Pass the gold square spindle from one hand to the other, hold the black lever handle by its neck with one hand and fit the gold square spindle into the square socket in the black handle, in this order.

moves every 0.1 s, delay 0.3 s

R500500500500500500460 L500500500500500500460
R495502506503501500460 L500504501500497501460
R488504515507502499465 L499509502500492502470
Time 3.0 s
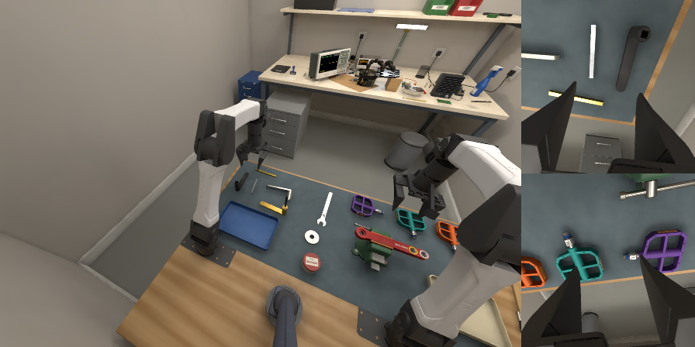C547 R625634328498600499409499541075 L490638387501600498408501540075

R476508531515503498500 L501513503500483502500
R462511550523504496500 L503516503500473503500
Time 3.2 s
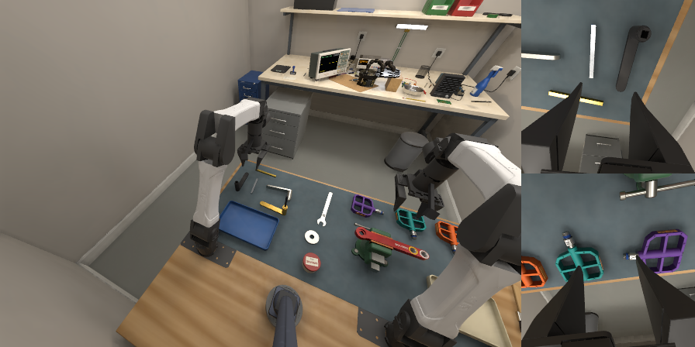C547 R625634328498600499409499541055 L490638387501600498408501540051

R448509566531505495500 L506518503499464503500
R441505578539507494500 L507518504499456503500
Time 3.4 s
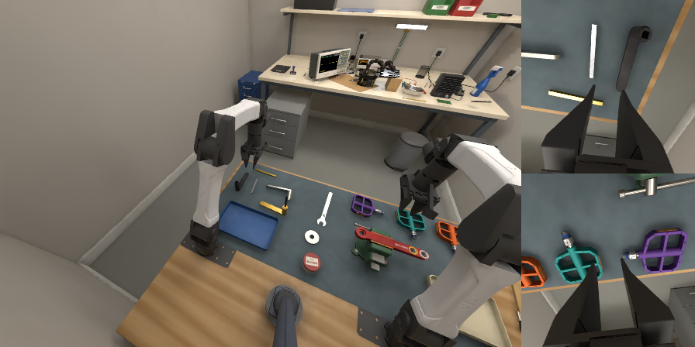C547 R624635329498600500409498541031 L490638387501600499407501538032

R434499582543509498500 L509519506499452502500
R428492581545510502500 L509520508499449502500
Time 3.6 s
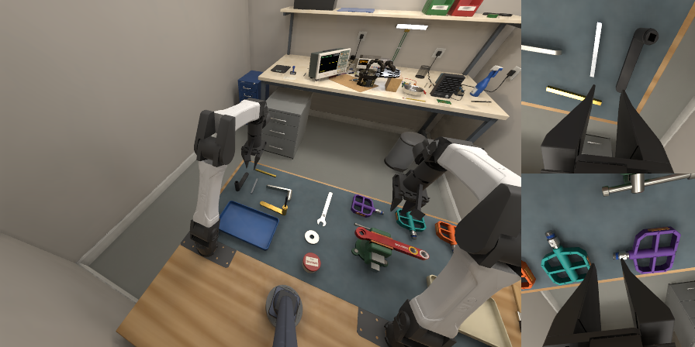C547 R618638333500600506409497541031 L491639387501600499404501528032

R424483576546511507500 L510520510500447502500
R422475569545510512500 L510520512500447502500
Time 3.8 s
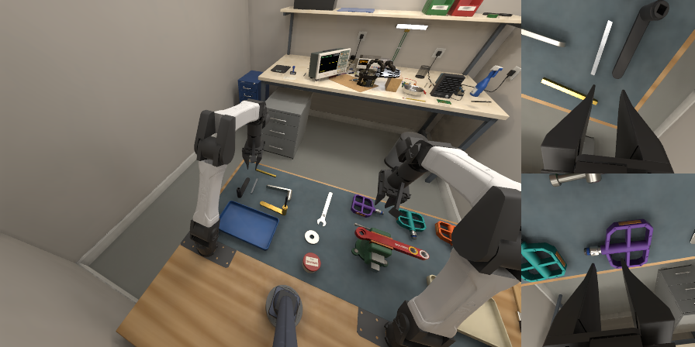C547 R609640342502598520409494540031 L492640388500600499401500510032

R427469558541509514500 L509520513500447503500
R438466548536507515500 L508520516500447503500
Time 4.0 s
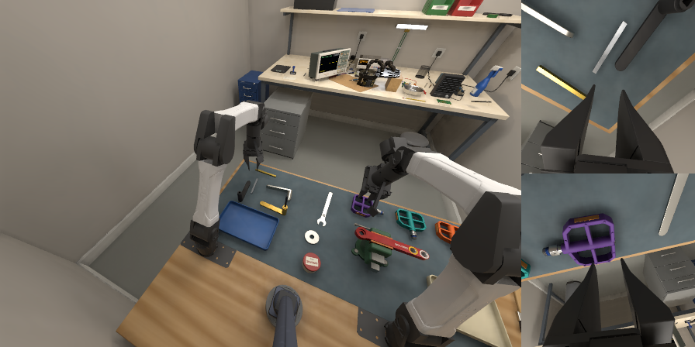C547 R597642351502593537409486540031 L494642388500600499401500489032

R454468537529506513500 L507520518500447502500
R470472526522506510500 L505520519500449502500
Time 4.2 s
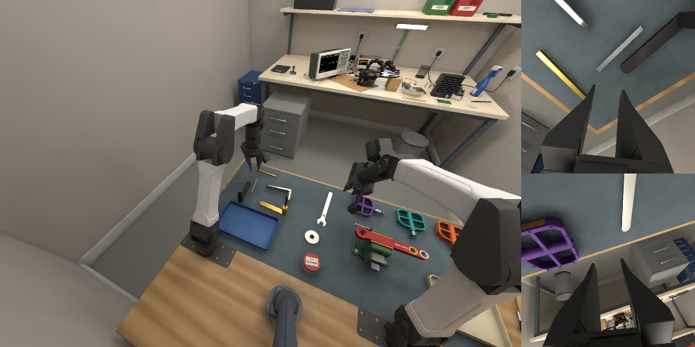C547 R585641358498585552411475538031 L495644390500600500406500466032

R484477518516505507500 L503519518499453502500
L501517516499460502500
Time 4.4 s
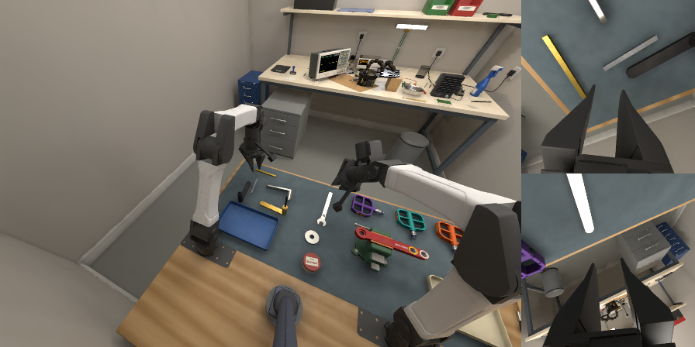C547 R575639364494577564414464535031 L497645391500600500416500446032

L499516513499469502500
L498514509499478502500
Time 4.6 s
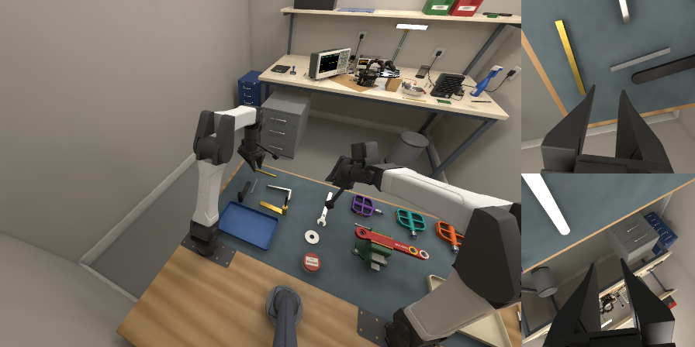C547 R570636367491571570416457533031 L498647394500600500430500429032

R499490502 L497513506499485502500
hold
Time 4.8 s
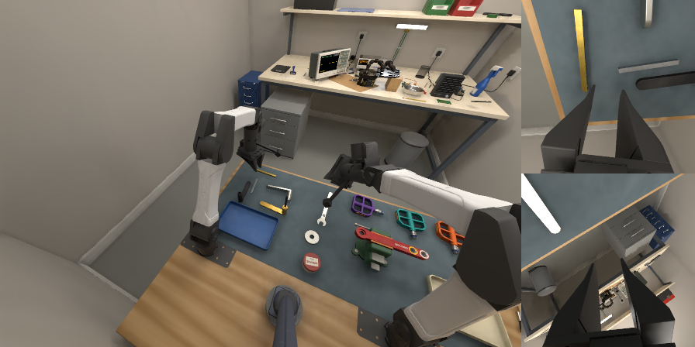C547 R570635368491568573417454532031 L498648396500600501443500418032

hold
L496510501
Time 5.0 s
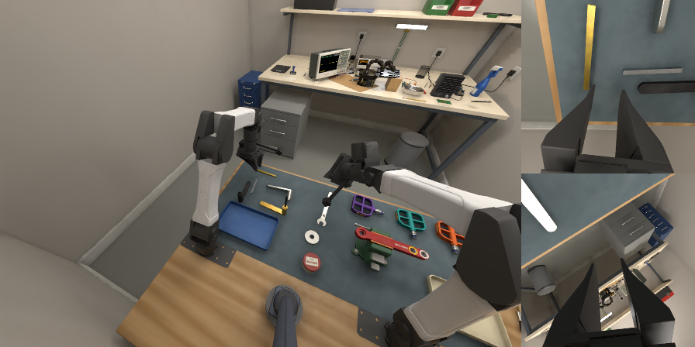C547 R570634369491567574418453532031 L498648397500600501452501413032

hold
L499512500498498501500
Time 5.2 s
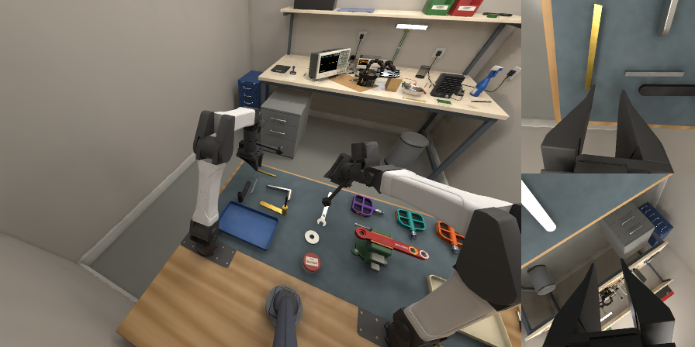C547 R570634369491567574418453532031 L499648397500600501455501411032

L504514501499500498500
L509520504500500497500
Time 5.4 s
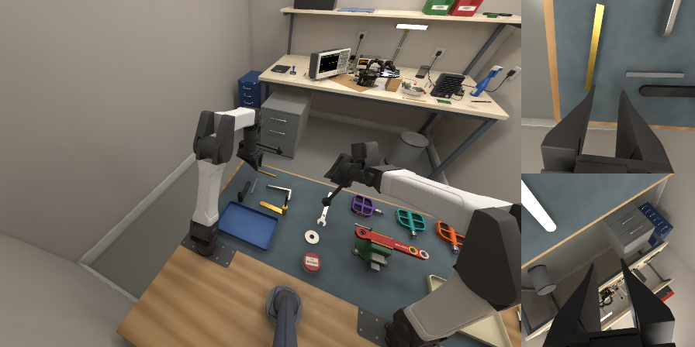C547 R570634369491567574418453532031 L499648398500600501456501410032

L514527508501501495500
L515531510501501495500
L515533511501500495500
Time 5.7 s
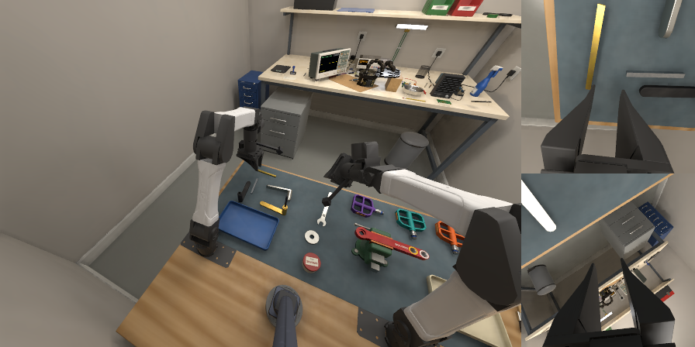C547 R570634369491567574418453532031 L499649398500600501456501410032

L512530508501500495500
L510525505
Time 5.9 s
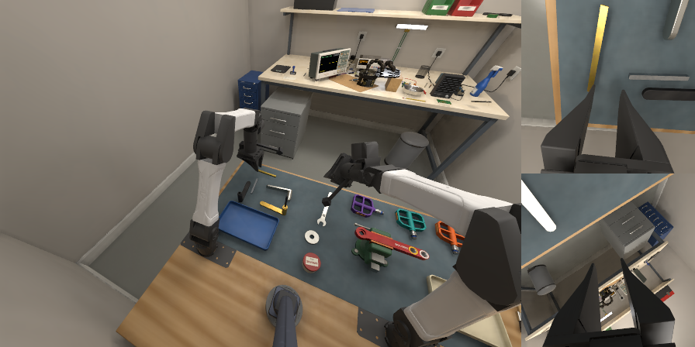C547 R570634369491567574418453532031 L500650398502600502456503410032

hold
L506513501
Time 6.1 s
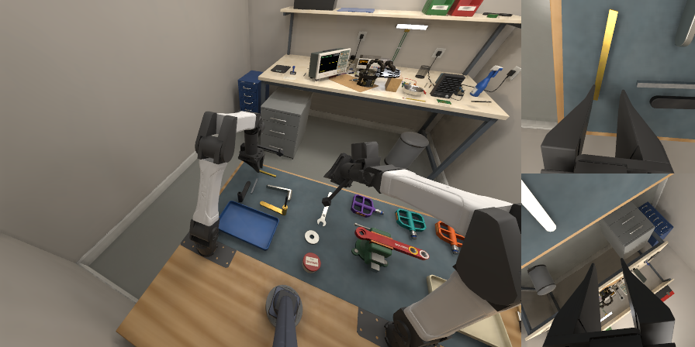C547 R570634369491567574418453532031 L502654400503600503456504411032

L505510500499500499500
L504510498498500499468
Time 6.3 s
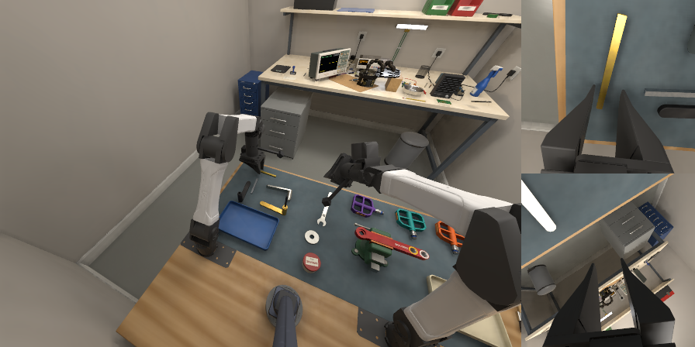C547 R570634369491567574418453532031 L502657401505600504456506411032

hold
hold
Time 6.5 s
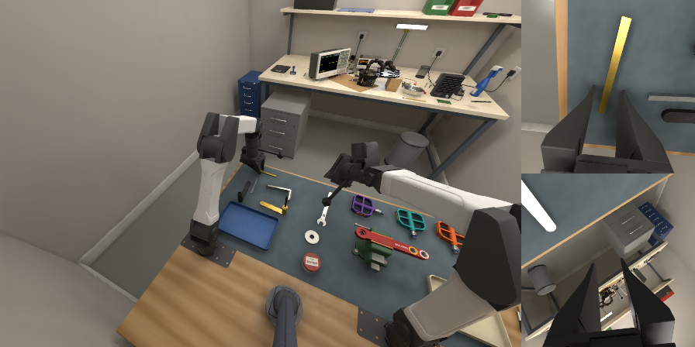C547 R570634369491567574418453532031 L503658402506600505456507411032

hold
hold
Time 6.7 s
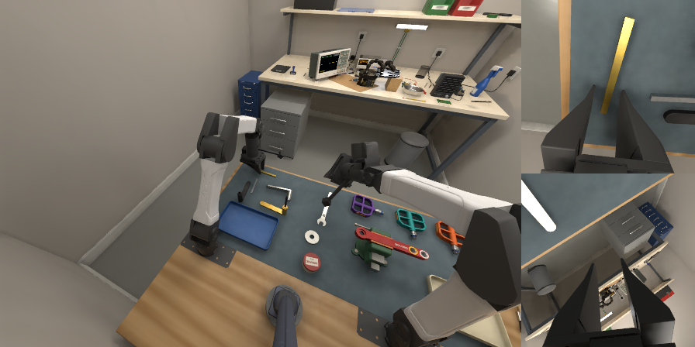C547 R570634369491567574418453532031 L503658402506600506456508411027

hold
R491490500505501503500 L503494498499500499500
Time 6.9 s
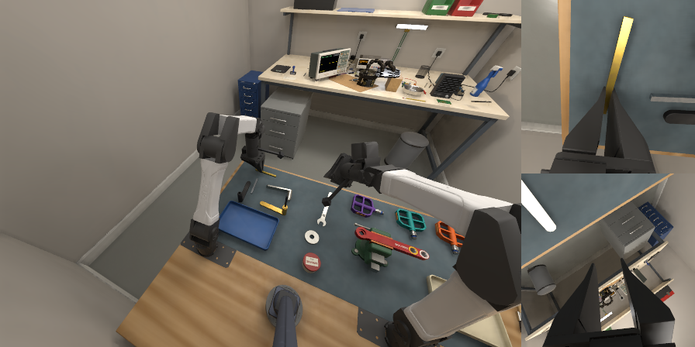C547 R570634369491567574418453532031 L503658402506600506456508411007

R480487500508500506500 L504477500501500498500
R461479500514499511500 L503460498501502496500
R443469499519498516500 L504445496502505493500
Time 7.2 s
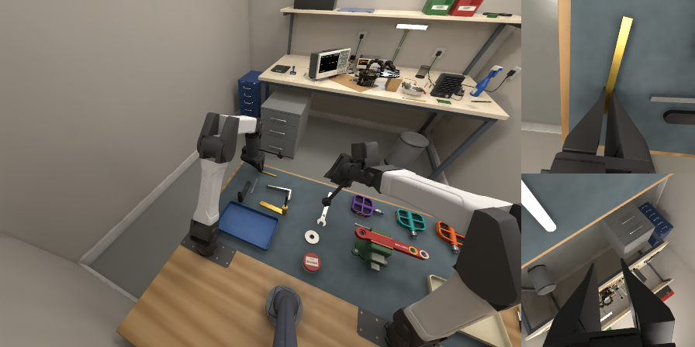C547 R570634369491567574418453532031 L503658402506600506456508411007

R430457496524497522500 L507433485502510486500
R424447494527497527500 L511427472502516480500
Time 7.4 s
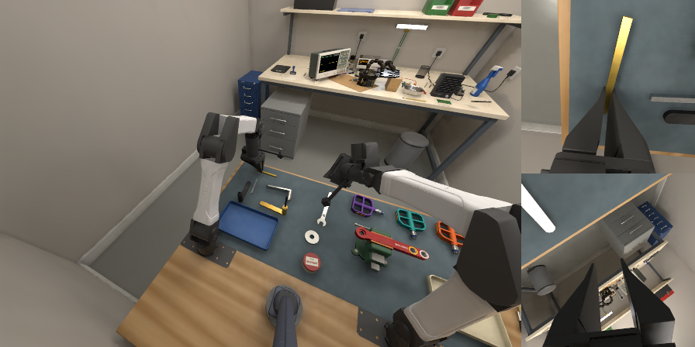C547 R569634369490566575418452532031 L503658402506600505456507411007

R425439489528496531500 L512425463502522473500
R429437486527496533500 L513428460504525469500
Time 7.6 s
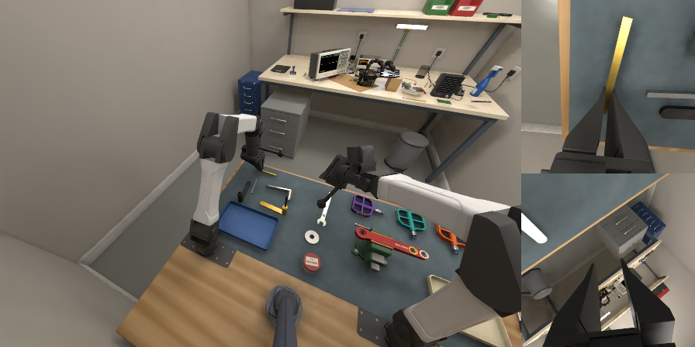C547 R562634368486562577420447528031 L503654402507600504455507411007

R439447490522497530500 L512440460504525470500
R450458497517498525500 L511453463504522474500
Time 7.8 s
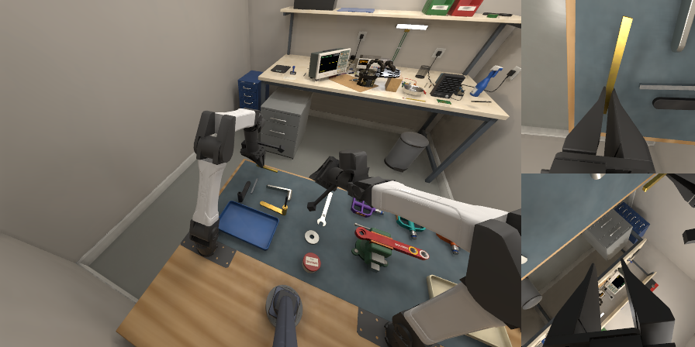C547 R551630365477553581425437520031 L504645400513599506451511413007

R464463507514499520500 L511466471503518480500
R476468514511500515500 L509475479503513485500
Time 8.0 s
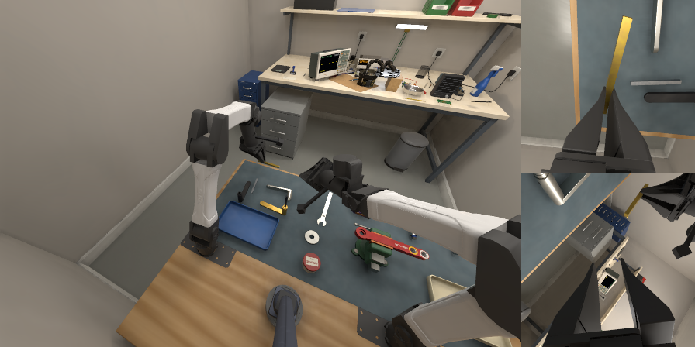C547 R540625363468541585433426511031 L505635396526596507445520419007

R486480515
R491486512 L504488489501505493500
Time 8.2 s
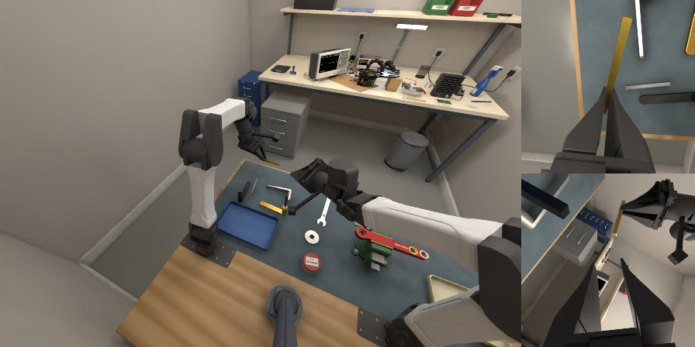C547 R531620360461530587442418503031 L506628392538593506440529425007

R494486509504501504500 L502490492
hold
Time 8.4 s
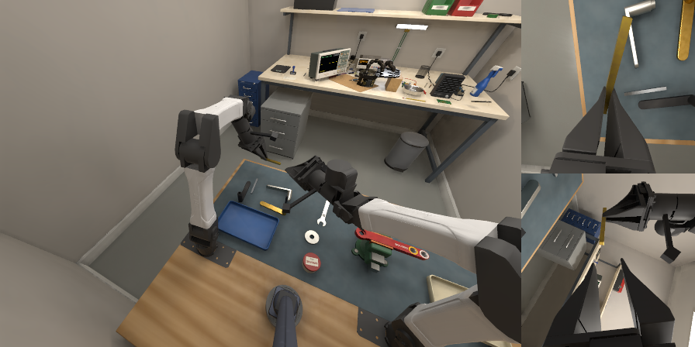C547 R527615361458522588449414497031 L508624389544590504437534430007

R496492506 L501491495
R496501507498500503500 L500495497500500498500
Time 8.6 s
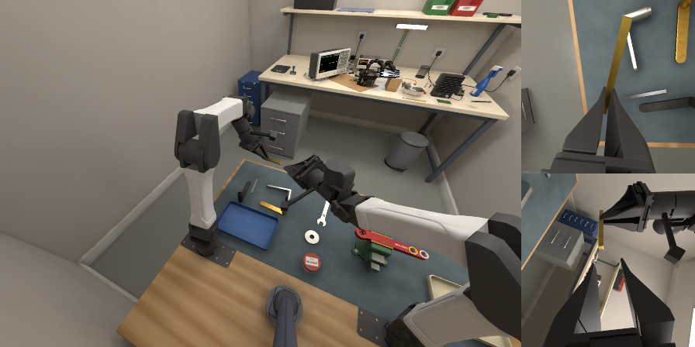C547 R526614363458520588451413497031 L508624388547588503436536432007

R495509510494499503500 L500498499500500499500
R493515517491499506500 L500498500500500500500
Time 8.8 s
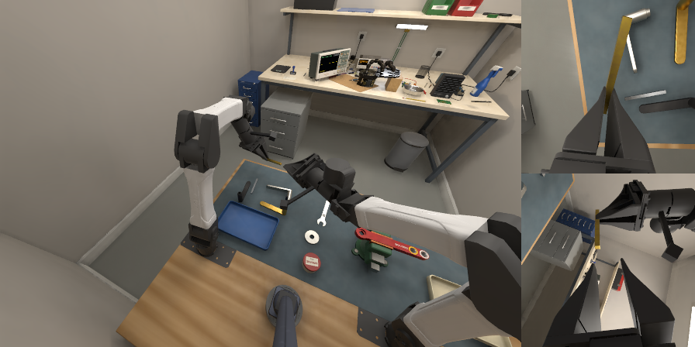C547 R525613363458519589451413496031 L509624387547588502436536432007

R490520523488499508500
R489524528487499509500
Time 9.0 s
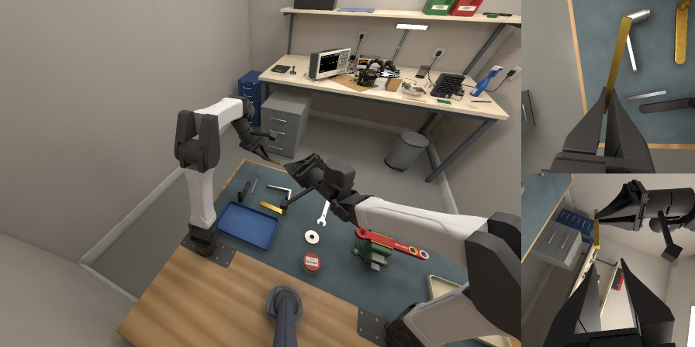C547 R525613363458519589452413495031 L509624387547588502436536432007

R488524529487499509500 L499498500
R486520526
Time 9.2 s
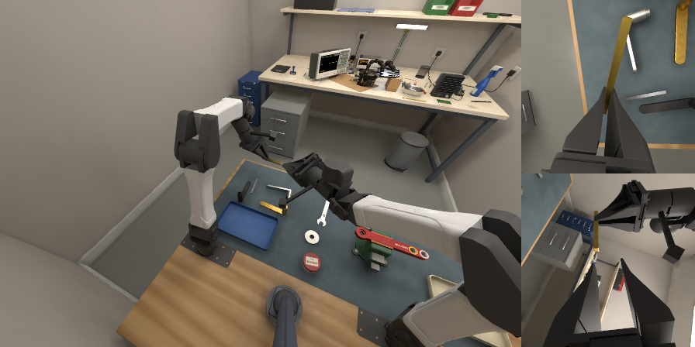C547 R524613365457519588453412497031 L509624387547588502436536432007

R485515520493498505500
R488510515
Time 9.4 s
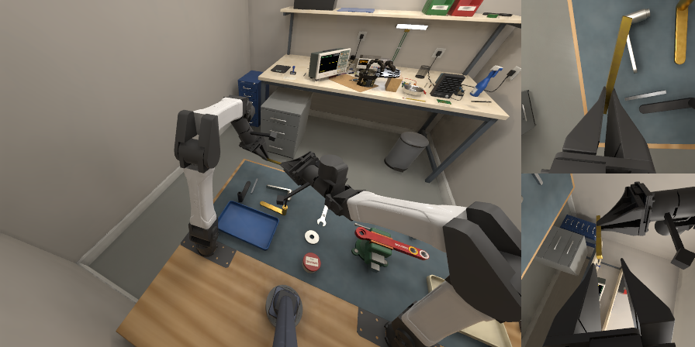C547 R523616369456522587456410501031 L509624387547588502436536432007

R492507512497500502500
hold
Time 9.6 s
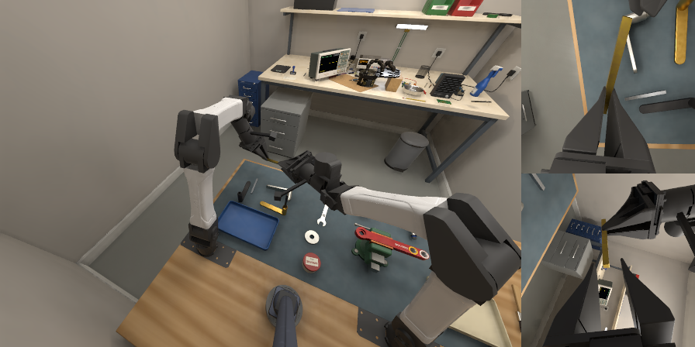C547 R521619373456524586459409505031 L509624387547588502436536432007

R497505506
hold
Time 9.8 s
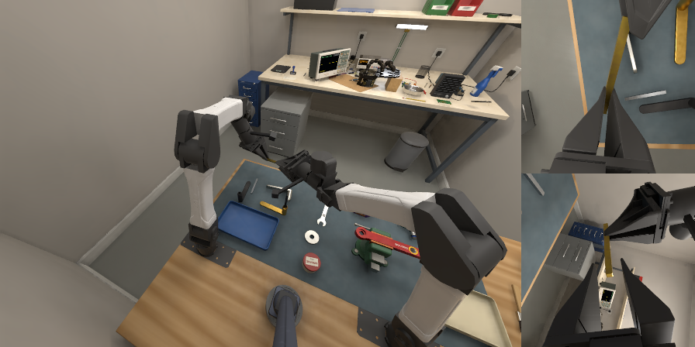C547 R519620376455525586461408506031 L509624387547588502436536432007

R498506504497500500469
hold
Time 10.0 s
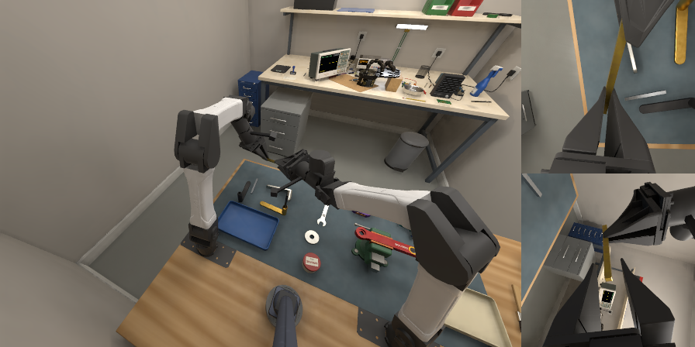C547 R519620377454525586461408506031 L509624387547588502436536432007

R499507503
hold
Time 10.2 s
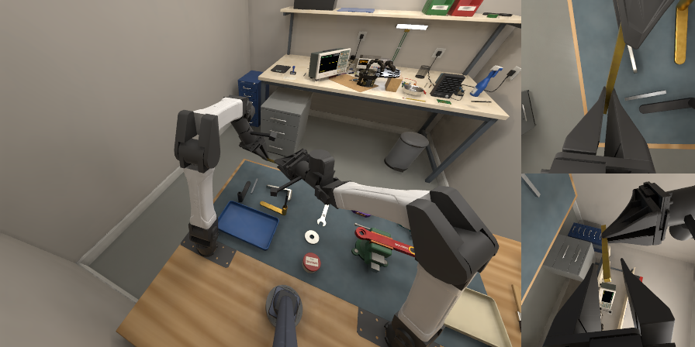C547 R518620377455525586462408506031 L509624387547588502436536432007

hold
hold
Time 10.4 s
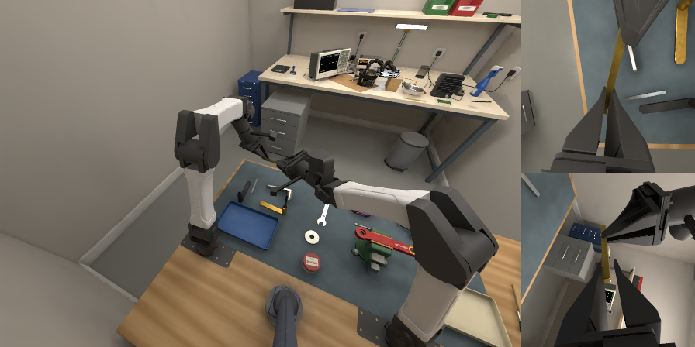C547 R519621377455526585461408507007 L508624387547588502436536432007

R498500503499500501500 L500498500500500500527
R498497503500500502500 L499497500
R498496503 L496496502499500499500
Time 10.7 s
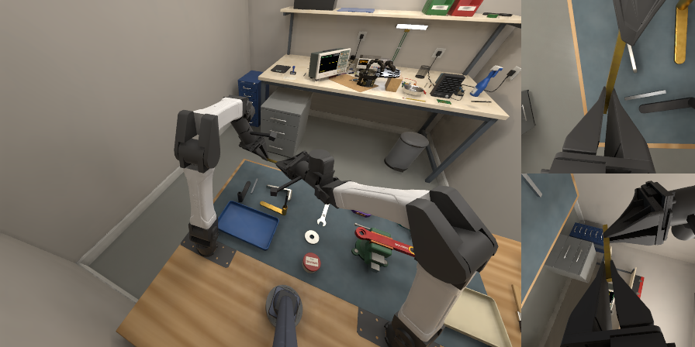C547 R519621377455526585461408507007 L508624387547588502436536432007

R498495504 L490494504499501499500
L481488504503503502500
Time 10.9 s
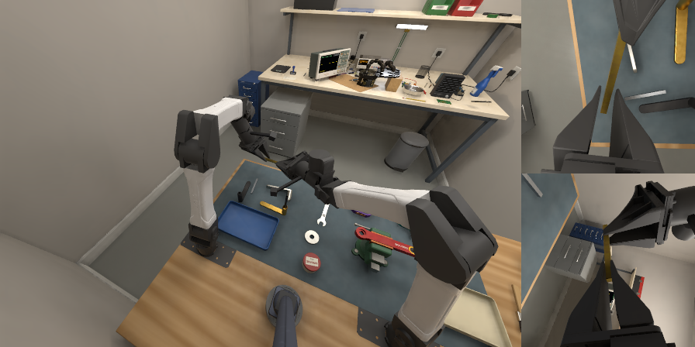C547 R519621377455526585461408507007 L508624387547588502436536432029

R498494503501499501500 L474483501508506505500
R501487502503497498500 L474488485514513510500
